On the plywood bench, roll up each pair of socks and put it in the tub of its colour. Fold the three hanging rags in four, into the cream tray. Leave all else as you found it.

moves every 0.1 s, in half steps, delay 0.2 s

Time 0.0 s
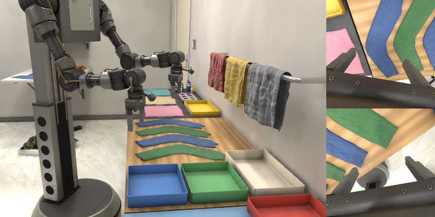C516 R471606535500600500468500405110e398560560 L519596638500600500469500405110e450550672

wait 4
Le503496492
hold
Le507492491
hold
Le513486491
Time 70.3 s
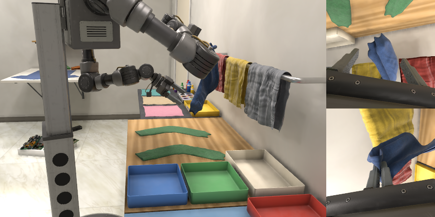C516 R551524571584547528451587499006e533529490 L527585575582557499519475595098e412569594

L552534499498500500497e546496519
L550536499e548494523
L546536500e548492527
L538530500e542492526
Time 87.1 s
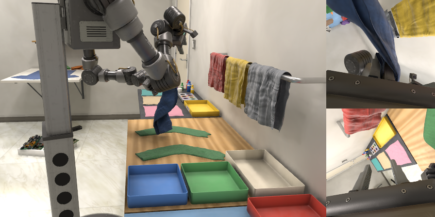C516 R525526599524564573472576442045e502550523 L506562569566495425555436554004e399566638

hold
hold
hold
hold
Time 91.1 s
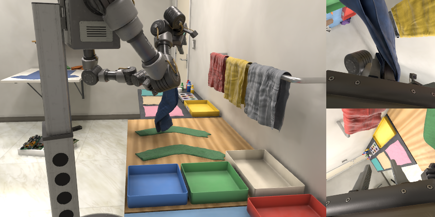C516 R525526599524564573472576442045e502550523 L506562569566495425555436554004e399566638

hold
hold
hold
R511512489494502495500
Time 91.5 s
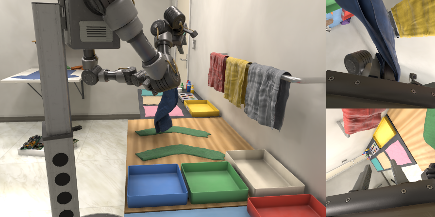C516 R525526599524564573472576442045e502550523 L506562569566495425555436554004e399566638

R527526474491504491497
R547546452483506484500e518512441
R559560435480508480500e515516425
R566568424476508476500e517516411
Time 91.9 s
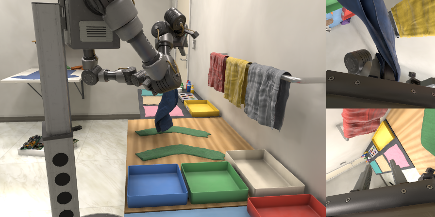C516 R529530595529567569474575438042e504551518 L506562569566495425555436554004e399566638

R564568420476508476497
R558566419472506475500
R554564417470504475500
R553564413470500473500
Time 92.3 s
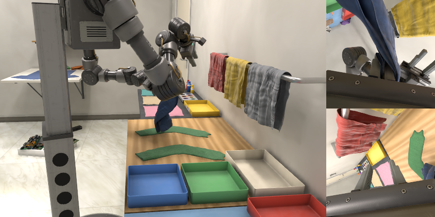C516 R541543580543571556482567428039e506554501 L506562569566495425555436554004e399566638

R549560410470498473497
R545556412468496473500
R540552415468494475500
R534548421468490477500e489494423
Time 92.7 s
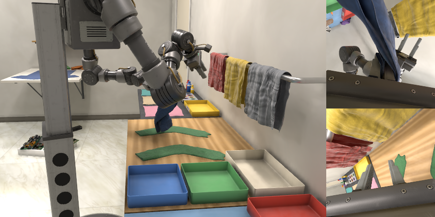C516 R551555563556572541494553416036e505555483 L506562569566495425555436554004e399566638

R529546424468488477497e485496426
R527540428470486477500e476500435
R525540432470484477500e454516453
R522536440470480479500e409542487
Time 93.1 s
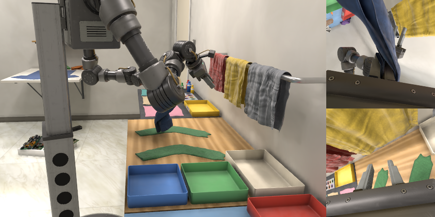C516 R557564549564570531507535406033e502555469 L506562569566495425555436554004e399566638

R519534446470478479496e357566526
R515534449472476479500e326570557
R511536451472476481500e344550555
R509536453473476483500e386526531
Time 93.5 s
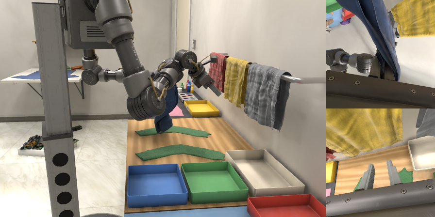C516 R560569539569567527522516404029e487562469 L506562569566495425555436554004e399566638

R508536459473472483497e432508499
R505536464475470486500
R503536472477470488500
R500534478479468490500
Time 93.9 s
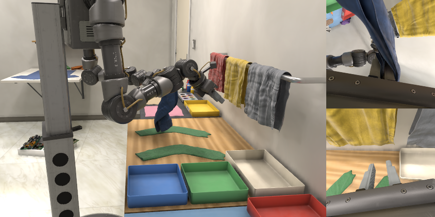C516 R562576531572564527539495408026e463569476 L506562569566495425555436554004e399566638

R498534482481466490496
R493536487483464492500
R491540491483464492500
R490540495484462494500
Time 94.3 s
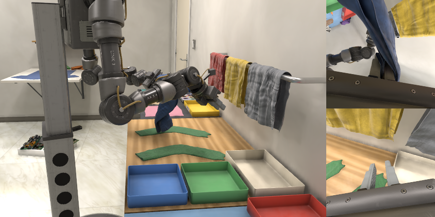C516 R561583527569563535559478422022e463566463 L506562569566495425555436554004e399566638

R488540499488460497496
R486540501490460499500
R482542502492460499500
R477542506494460499500
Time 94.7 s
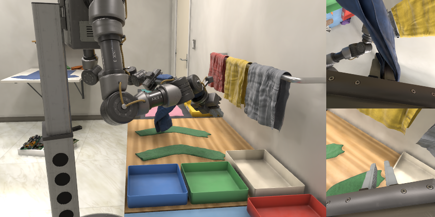C516 R560590526562565544574471439018e466563456 L506562569566495425555436554004e399566638

R475540510498460502496
R473536513502460504500
R471534513503460506500
R464532517505460509500
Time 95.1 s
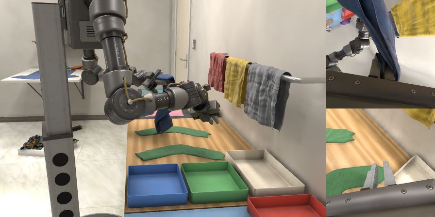C516 R555599528547567558588469465014e473558448 L506562569566495425555436554004e399566638

R462528516509460509496
R460518518513462511500
R460508520517462514500
R460500522521464514500
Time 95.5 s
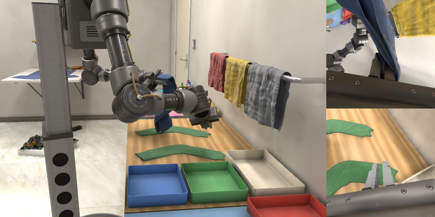C516 R548604531526565572596476487010e480555446 L506562569566495425555436554004e399566638

R461498524523466514500
R461492524525470514500
R464486523527472515497
R466476521529476517500
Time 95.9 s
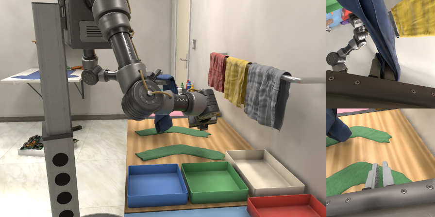C516 R540604535503555583599485506010e487554447 L506562569566495426555436554004e399566638

R470466521531478517496
R474458522532480517500
R478454520532482517497
R484448517534486517500e537486512
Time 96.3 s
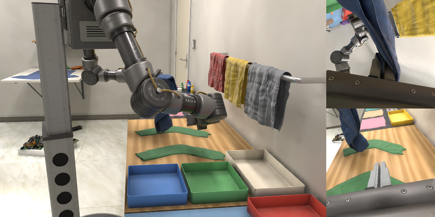C516 R534598539485537592598493519002e493552450 L506562569566495425555436554004e399566638

R487446513532488517500e538482506
R491450509529490515500e532484503
R493462505521492512500e524490506
R498476504e516494504
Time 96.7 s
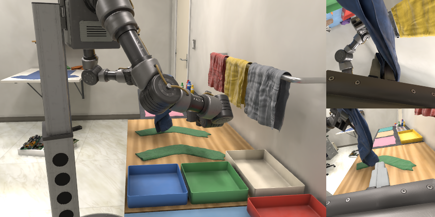C516 R532589542474515595596499526000e499550452 L506562569566495425555436554004e399566638

R500490502506498503500
hold
hold
hold
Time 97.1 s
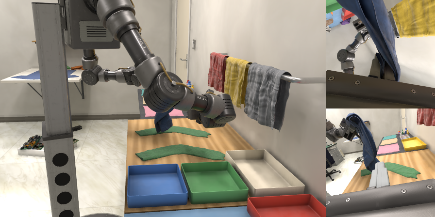C516 R532586542472508596596500528000e501549453 L506562569566495425555436554004e399566638

L500500500507500493500
L500498500513502485500
L500498502518502478500
L500498502523502474500
L498500502525502472500
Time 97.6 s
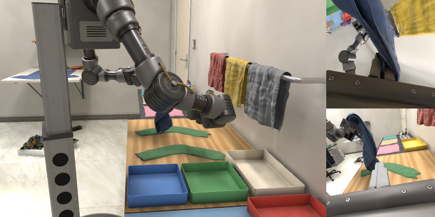C516 R531586542472508596596500528000e502549453 L506562569566495425551430550004e400565639

L498498502525502470500
L498498502525502468500
L500498502525502468500
L500498502525502468500
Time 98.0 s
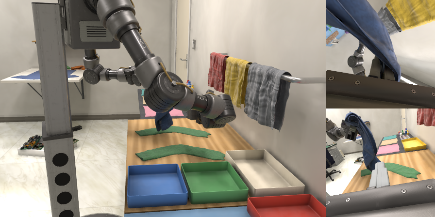C516 R532586543472508596596500528000e502549453 L506562569564494423539417539004e401565642

L500498502523502470500
L498498502523500470500
L498498502523500468500e508492521
L498498502523502468500
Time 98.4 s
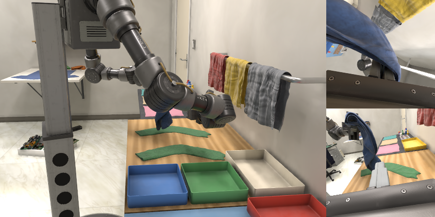C516 R532586543472508596596500528000e501549453 L506562569562494421519404523004e403563645

L500498504525502468500
L500498504523502468500
L498498502523500468500
L498498502523500468500
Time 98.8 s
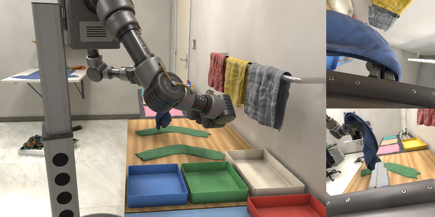C516 R531586543472508596596500528000e501549453 L506561570560493420498400507004e405562649

L498498502523500468500
L500498502523502468500
L500500502521502468500
L500498502521502468500
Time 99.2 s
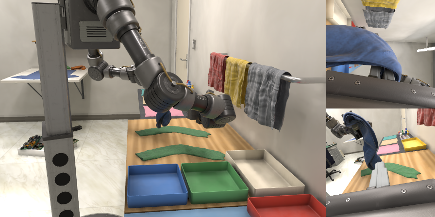C516 R531586542472508596596500528000e501549453 L505561570558493419477403492004e407561651

L498498502521500468500
L498498502521500466500
L498498502521502466500
L498498502521502466500
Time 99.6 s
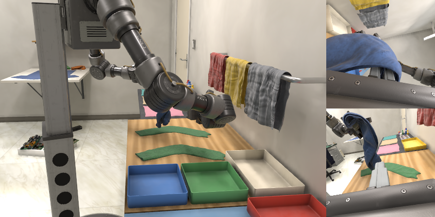C516 R532586543472508596596500528000e501549453 L505561571556492417459411481004e408560653

L500498502521500468500
L500498502521500468500
L498498502521500466500
L498498502519500466500
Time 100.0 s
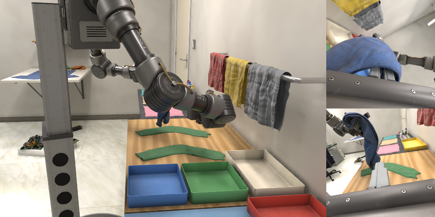C516 R532586543472508596596500528000e501549453 L505561571553492416439427468004e410558655

L498498502519500466500
L500498502519500466500
L498498502519502466500
L500498502519502466500
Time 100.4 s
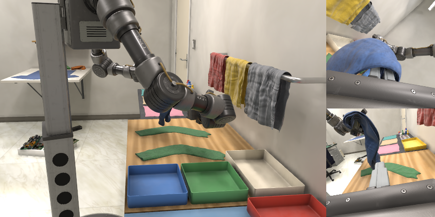C516 R531586543472508596596500528000e501549453 L505560571551491415425448460004e411557657

L500498502519500466500
L498498502519500466500
L498498504519500466500
L498498504517500466500
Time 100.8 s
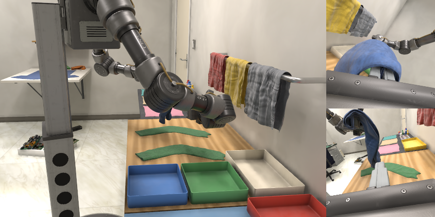C516 R532586543472508596596500528000e501549453 L505560572549491413416469456004e413556659

L498498502517500466500
L498498502517500466500
L500498502517500466500
L500500502515500471500
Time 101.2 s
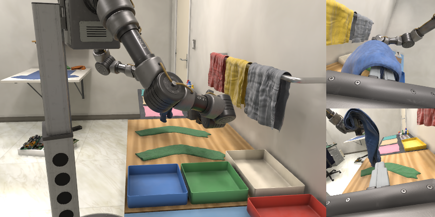C516 R532586543472508596596500528000e501549453 L504560572547490412412497453004e415554661

L500500500510500479500
L498498500505500488500
hold
hold
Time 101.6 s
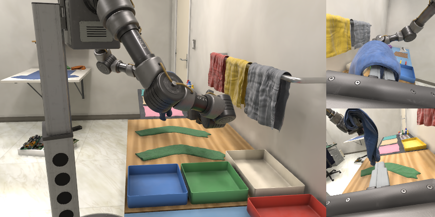C516 R532586543472508596596500528000e501549453 L504560573545490411413516454004e416553662

hold
hold
hold
hold
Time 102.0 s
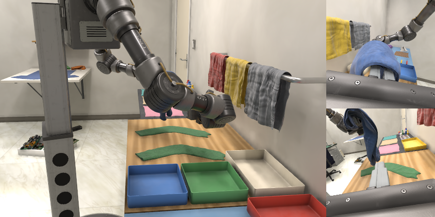C516 R531586543472508596596500528000e501549453 L504559572545489411413517454004e416553663

hold
L500500500505500494500
L500500500509498487500
L500500500516498477500
L500502500519498472500
L500502500521498468500
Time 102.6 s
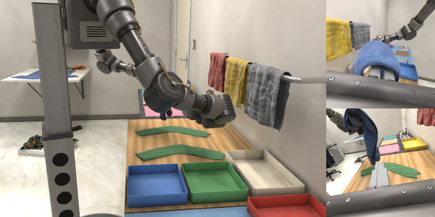C516 R532586543472508596596500528000e501549453 L504559572545490411414524454004e416552663

L500502500521498466500
L500500500521500466500
L498500500521500466500
L498500500521500468500
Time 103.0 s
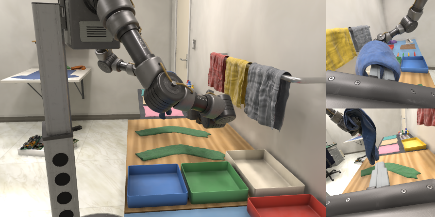C516 R532586543472508596596500528000e501549453 L504560572544493410422547458004e418551665

L498502500521500468500
L500500500521500466500e511486515
L500500500521500466500
L500500500521500466500
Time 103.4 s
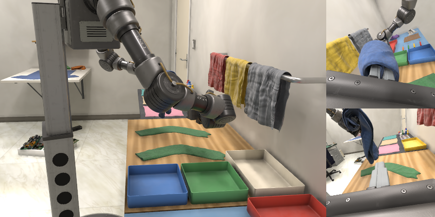C516 R531586543472508596596500528000e501549453 L504560572543496410435568466004e420549667

L500502500521500466500
L500502500521500466500
L498502500519502466500
L498500500519502466500
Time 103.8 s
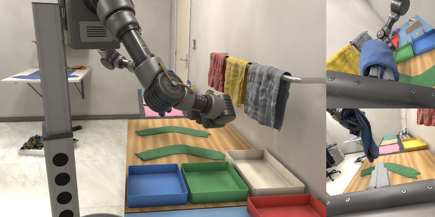C516 R532586543472508596596500528000e501549453 L504560572542499409453585477004e421547669

L500500500521502466500
L500500500521502466500
L500500500519502468500
L500500500519504466500
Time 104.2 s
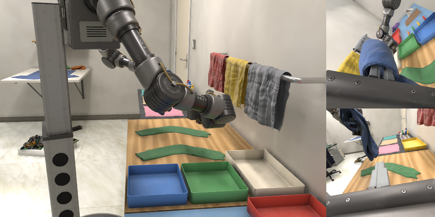C516 R531586543472508596596500528000e501549453 L504560572541502409473596490004e423545671

L500502500521504466500
L498502500521504466500
L498502502519502466500
L500500502519504466500
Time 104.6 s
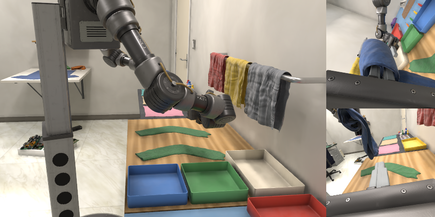C516 R531586543472508596596500528000e501549453 L504561572540505409492600502004e424543672

L498502500519504466500
L500500500519506466500
L500500500519504468500
L500500500517504471500
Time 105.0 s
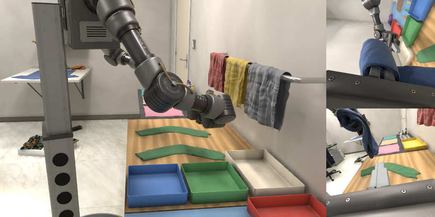C516 R531586543472508596596500528000e501549453 L504561572539508408518597516004e426541673

L498502498512504479500
L498500500507502489500
hold
hold
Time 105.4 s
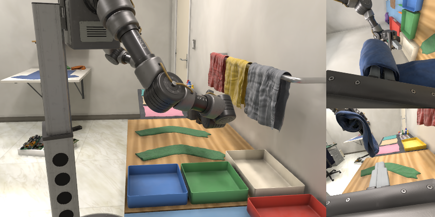C516 R532586543472508596596500528000e501549453 L504561572538510408534591524004e427540674

hold
hold
hold
hold
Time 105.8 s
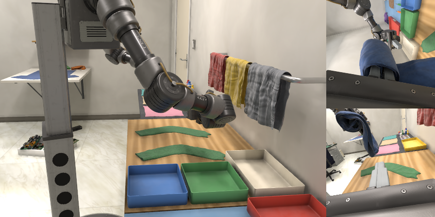C516 R532586543472508596596500528000e501549453 L504561573539511408535590525004e427540674

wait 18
L500500500503502492500
L500500500506502484500
L500500500510504475500
L500500500515504469500
L500500500517506466500
L498500498518506464500
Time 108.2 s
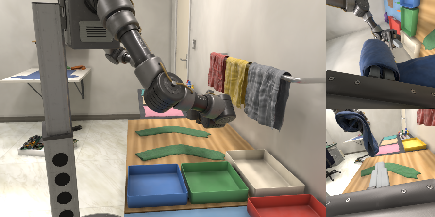C516 R532586543472508596596500528000e501549453 L504561573538510408545584528004e428539675

L498500500516506463500
L500500500516504463500e507488507
L500500500515504465500
L500500500515506465500
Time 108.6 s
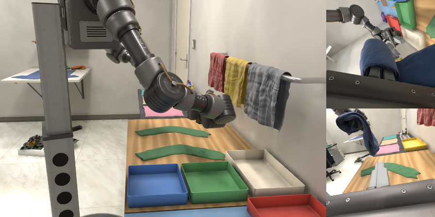C516 R532586543472508596596500528000e501549453 L504561572537511408565568535004e429538676

L500500500516506463500
L500500500516506463500
L500500500518506464500
L498500500517506466500
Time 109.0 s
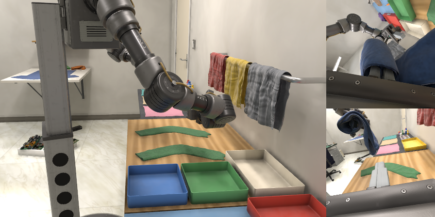C516 R532586543472508596596500528000e502549453 L504561572537512408580547538004e431536676

L498500500516506463500
L498500500516506463500
L500500500516506463500
L500500500515506465500
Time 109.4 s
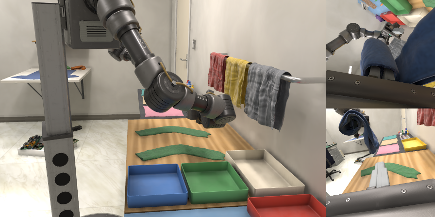C516 R532586543472508596596500528000e502549453 L503561572536513408590522538004e432535677

L500500500515506465500
L500500500516506463500
L500500500516506463500
L498500500516506463500
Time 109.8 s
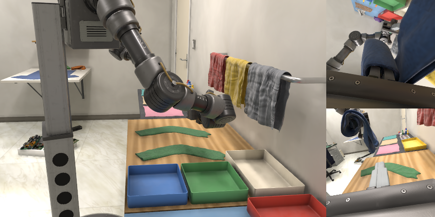C516 R532586543472508596596500528000e502549453 L503561572536514408593500536004e432534678

L500500500515506465500
L500500500515506465500
L500500500516508463500
L500500500516508463500
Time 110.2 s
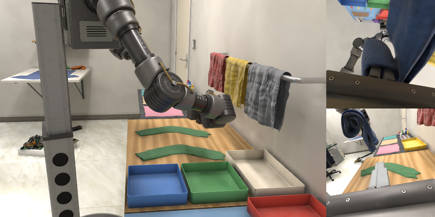C516 R531586543472508596596500528000e502549453 L503561572536515408591471531004e434532678

L500500500515506465500
L500498498515506465500e513484507
L498498498515506467500e539456516
L498500496513506469500e574418519
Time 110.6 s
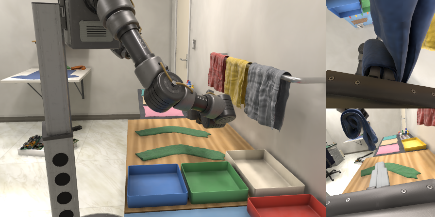C516 R532586543472508596596500528000e502549453 L504561572535516408582448523004e435531679

L500500498511506473500e604392510
L500502500511506473500e622380490
L500502502513506473500e626384466
L500502504512504477500e607408454
